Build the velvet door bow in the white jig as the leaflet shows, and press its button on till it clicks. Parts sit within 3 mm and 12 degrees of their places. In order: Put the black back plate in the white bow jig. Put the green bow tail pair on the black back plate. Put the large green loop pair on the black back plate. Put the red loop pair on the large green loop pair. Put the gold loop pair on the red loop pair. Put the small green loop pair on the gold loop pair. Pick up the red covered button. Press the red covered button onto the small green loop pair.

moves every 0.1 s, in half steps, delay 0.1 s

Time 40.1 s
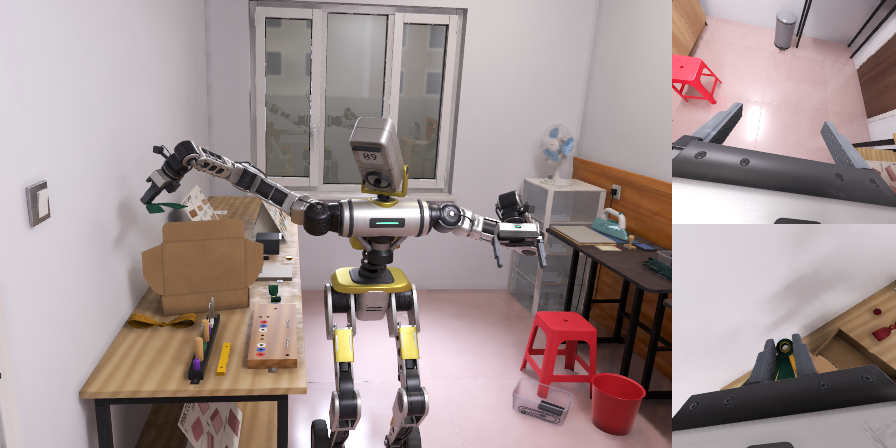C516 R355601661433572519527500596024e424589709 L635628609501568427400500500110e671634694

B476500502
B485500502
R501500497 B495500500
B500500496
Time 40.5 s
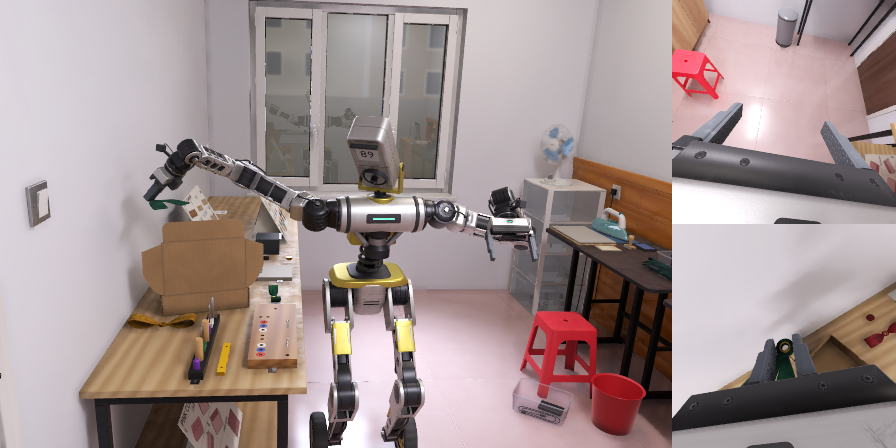C516 R353601671433572518526500597024e422589719 L634628621501568427400500499110e669634706

B501500489
B500500481
B499500473
R499500503 L499500498 B499500465
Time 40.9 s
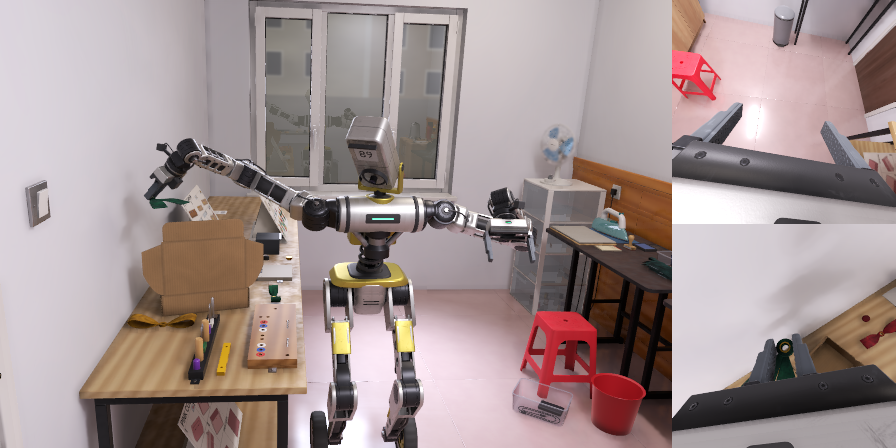C516 R352601677433572521529499596024e423589723 L631628618499568427400500502110e669634702

B500500458
B500500452
R500500500 B500500447
L498498501 B500500441
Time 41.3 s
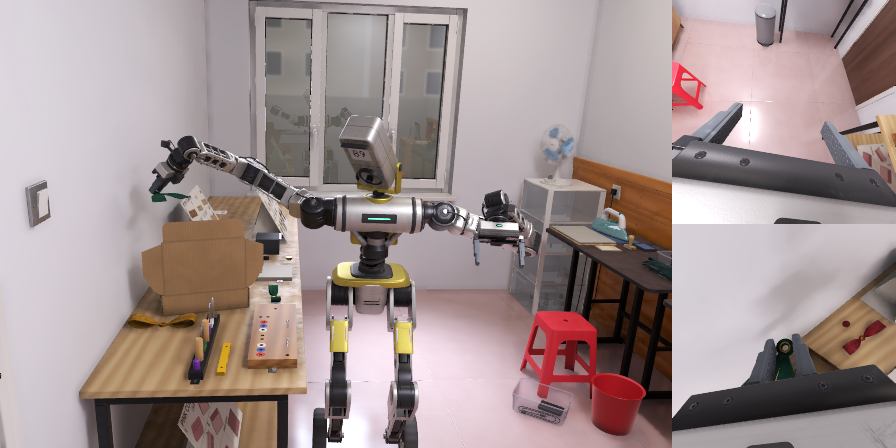C516 R349601701437572529541500591024e425589738 L618628607490568428401500514110e666634686

R501500502500502500500 B500500436
B500500431
B500500428
R499500501 L499500499 B500500424
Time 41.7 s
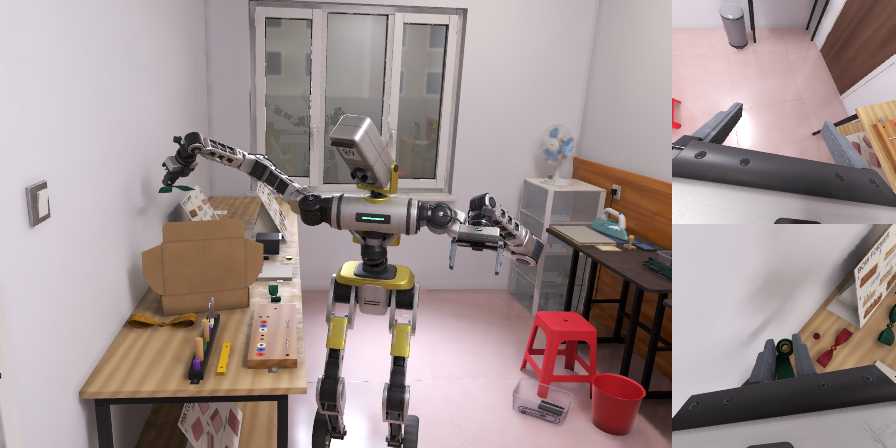C516 R350601739444572541559500581024e431589760 L595628594476568431406500533110e658634661

B500500422
B500500420
B500500419
B500500418
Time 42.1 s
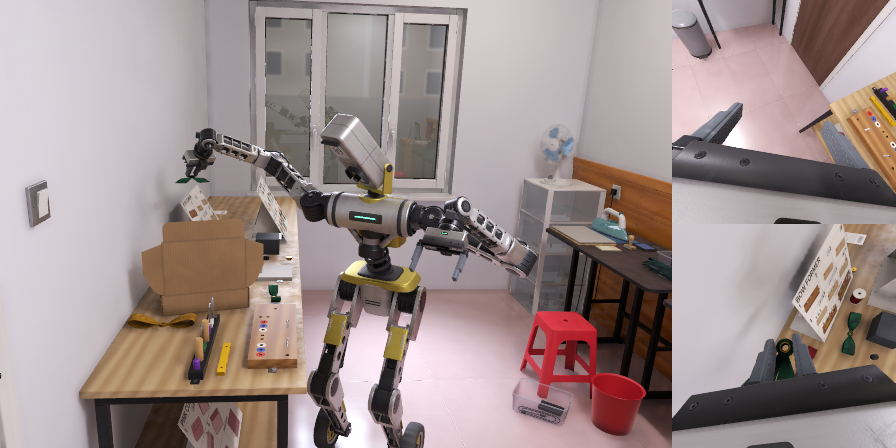C516 R361601784455572553576500565024e445589785 L564628584460568439417500555110e642633635

B500500419
B500500421
B500500422
B500500424
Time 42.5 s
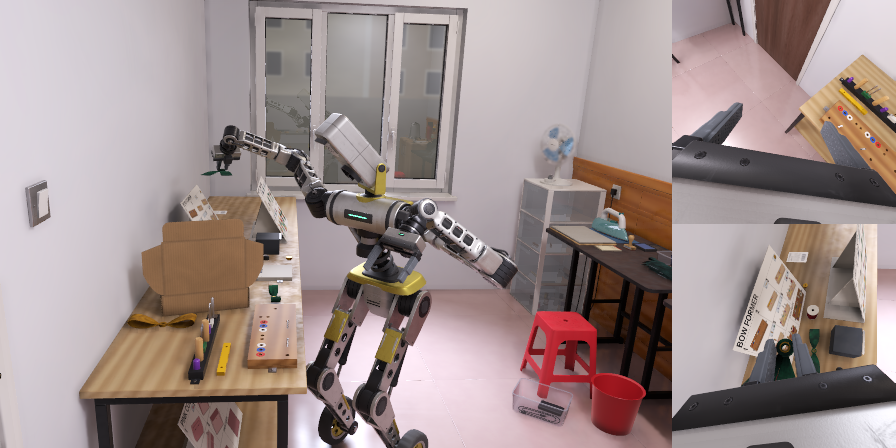C516 R384601826470572563590500544024e466589806 L531628582446568451433500574110e618633612

B500500428
B500500432
B500500437
B500500442
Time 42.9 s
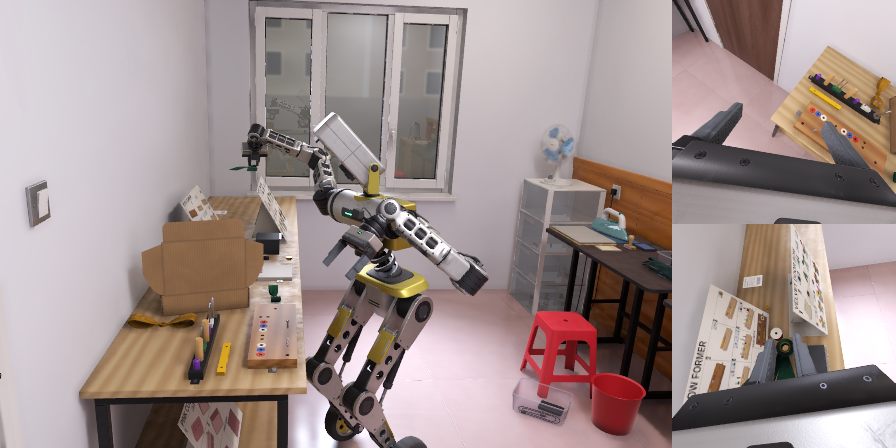C516 R413601858485572568597500522024e488589820 L501628587436568464451500587110e593633597

R500500498 L502500500 B500500447
B500500453
B500500460
B500500467
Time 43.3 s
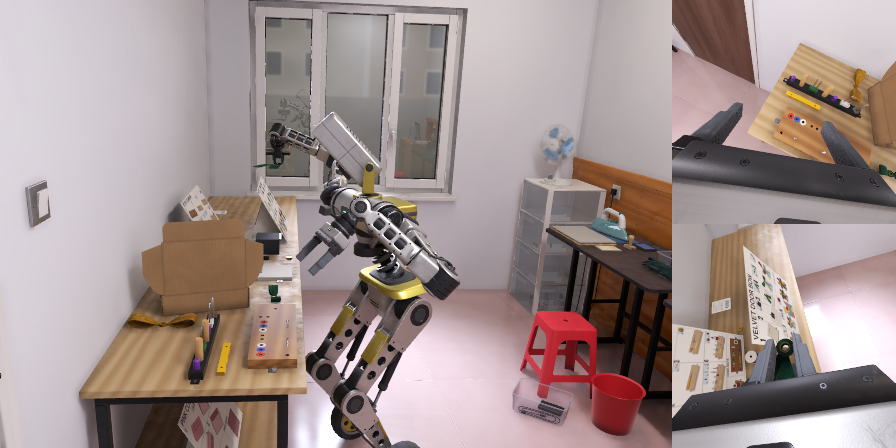C516 R438601877496572570600500506024e506589828 L481628596431568475466500594110e573634590

R498498498 B500500474
B500500482
R496500499 L502500498 B500500490
hold
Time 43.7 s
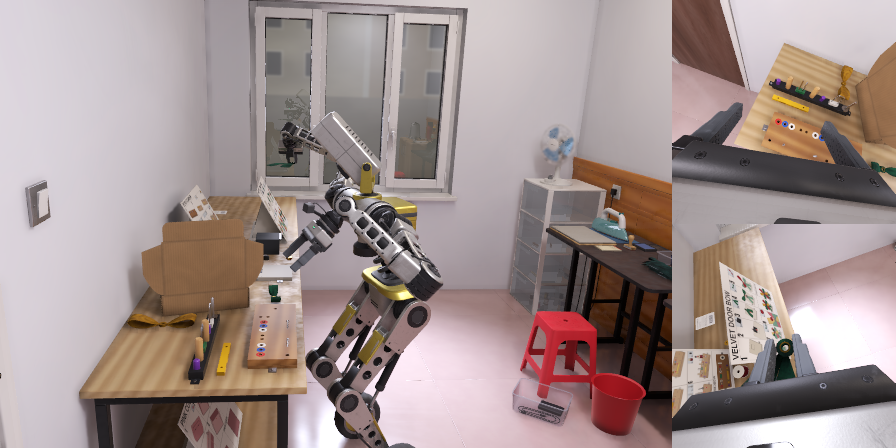C516 R452600885502572570600500497024e516589830 L471628601429568481474500597110e563634587

hold
hold
hold
R495506495504494499500
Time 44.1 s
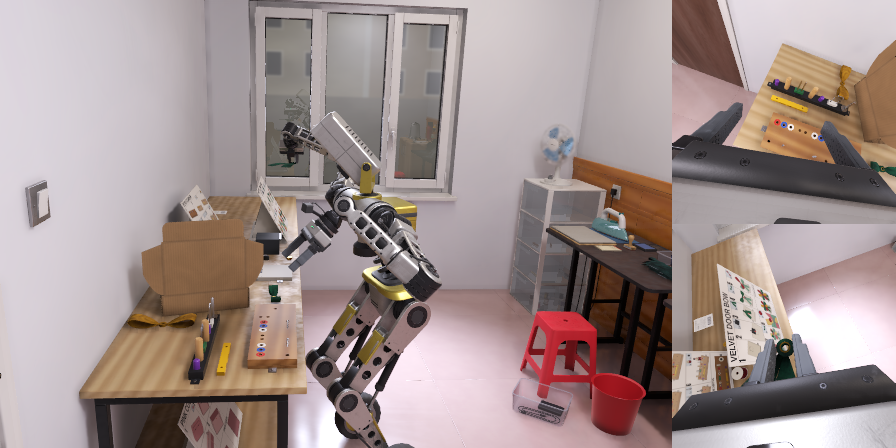C516 R453601885503572570600499497024e516589830 L471628601429568481475500597110e562634587

R490516487508486501500
R480530477511478502500
R470542466509472503500
R463554459506468501500
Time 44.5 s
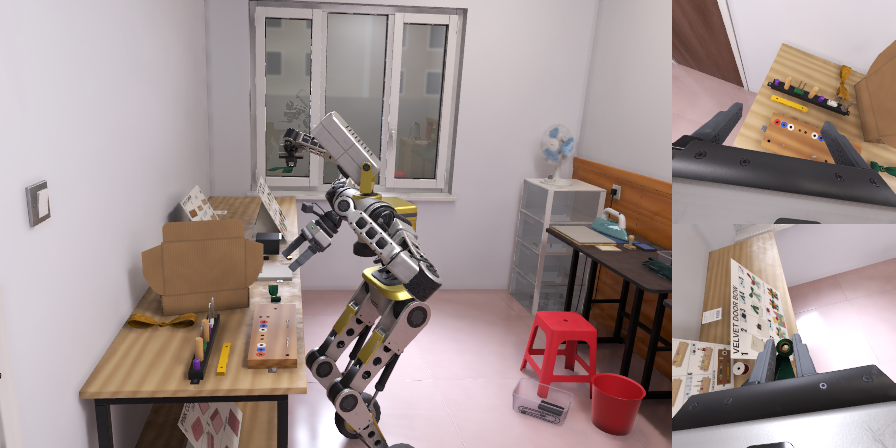C516 R449606882493567574600500510024e520591830 L471628601429568482475500597110e562634587

R459560456506464501500
R456562454504464501500
R456562454504464501500
R456562452503464504500
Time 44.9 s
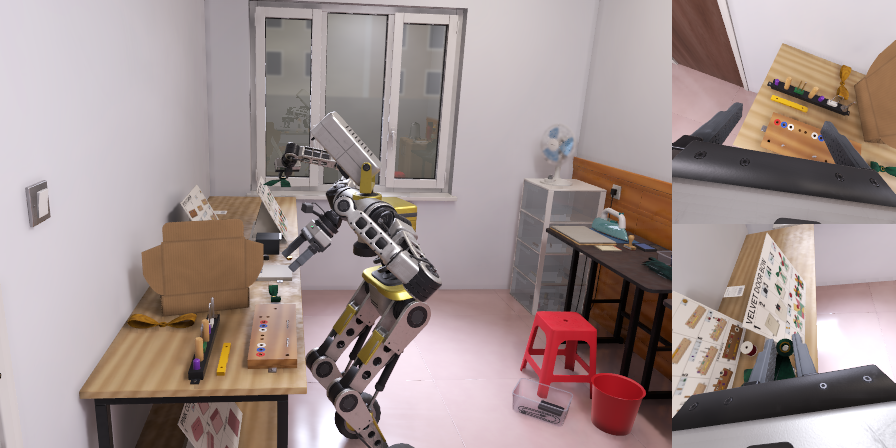C516 R440619872473563572594500535024e526596831 L471628601429568482475500597110e562634587

R458560452503464504500
R460558454502464502500
R461558456502464502500
R463556455500462502500e511526502
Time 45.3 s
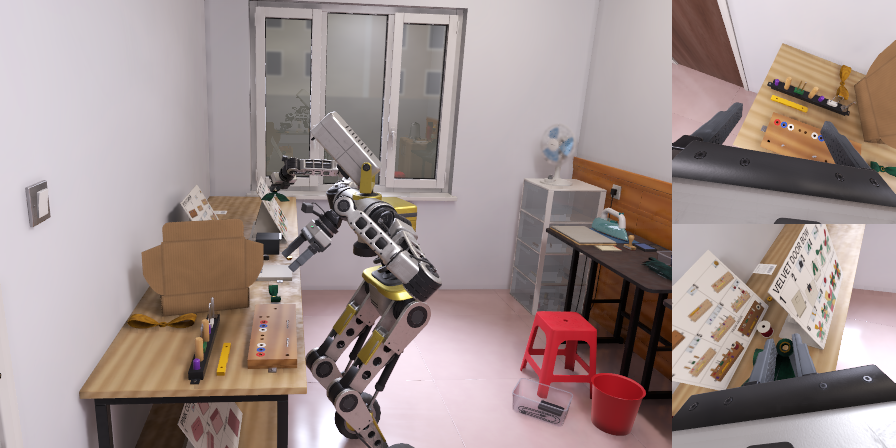C516 R431632861453561563580500560024e529601831 L471628601429568482475500597110e562634587

R466554455500462502500
R470552454500464502500
R472550454500464502500
R476548453500464500500
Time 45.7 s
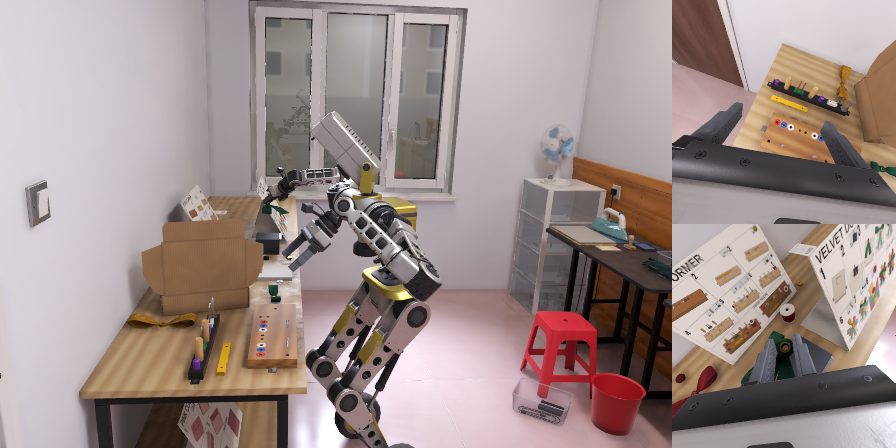C516 R424644851436560548560501580024e530606832 L471628601429568482475500597110e562634587

R480546452500464500500
R484544452500462500500
R488542451500462500500
R494538452500464500500
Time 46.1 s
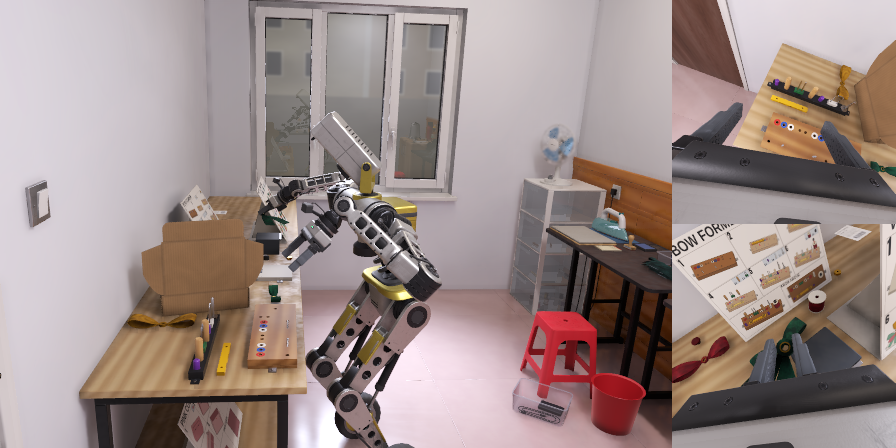C516 R420655841425560528535500594024e531607832 L471628601429568482475500597110e562634587

R500536451500464500500
R506536448500464500500
R512534447500464498500
R520530446499464496500
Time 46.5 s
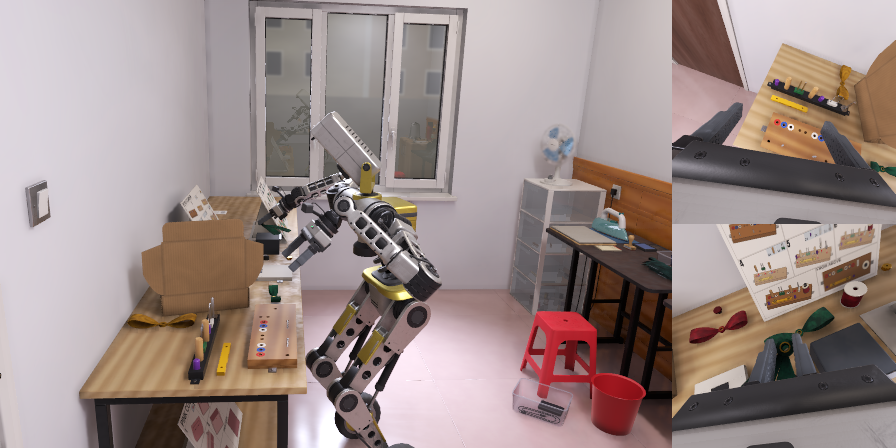C516 R420663829420560507508500600024e531604831 L471628601429568482475500597110e562634587

R526528445500464498500
R532526444500464498500
R540524443499464496500
R547522442501464496500e467442483
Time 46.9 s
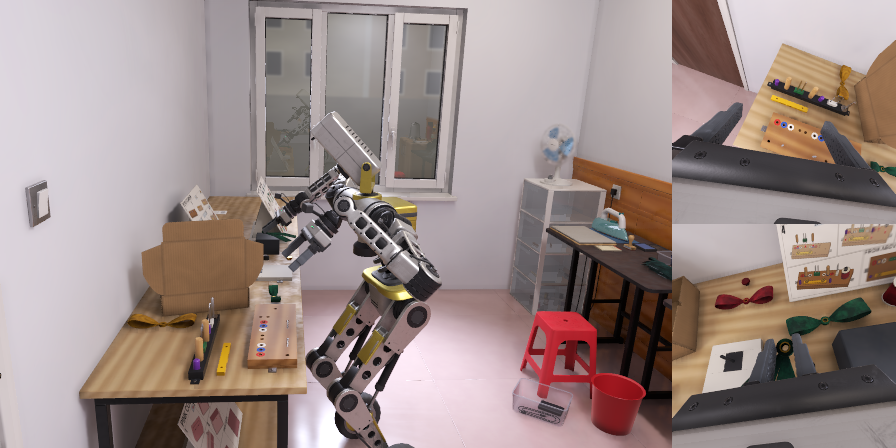C516 R427669817423561485481500598024e525590829 L471628601429568481475500597110e562634587

R552518443501468496500e479462485
R555516449501472494500e486468486
R554518455503474493500e490474487
R547518462503478493500e493482491
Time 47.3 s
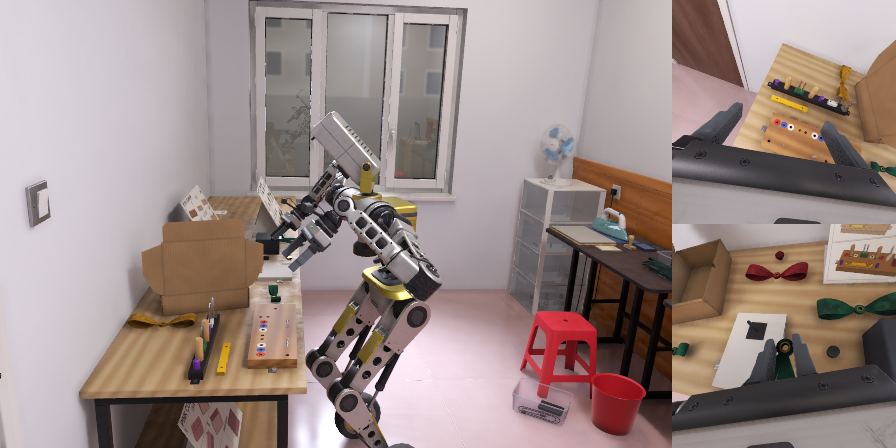C516 R438673805431565468459500591024e520580826 L471628601429568481475500597110e562634587

R540518469503484493500e493488493
R531520479503490493500e491494497
R520520487503492493500e490500504
R509514494
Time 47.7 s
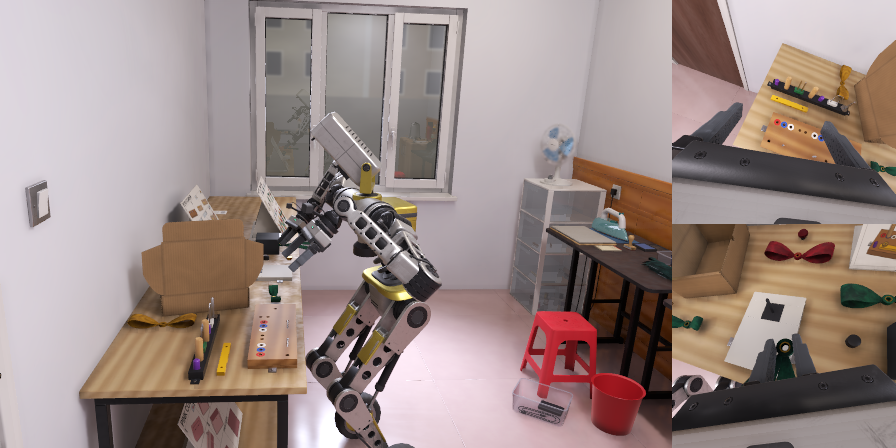C516 R446677799437568463449500586024e518578824 L471628601429568482475500597110e562634587

hold
hold
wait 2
R482502487500502500500
R463504471500504500500
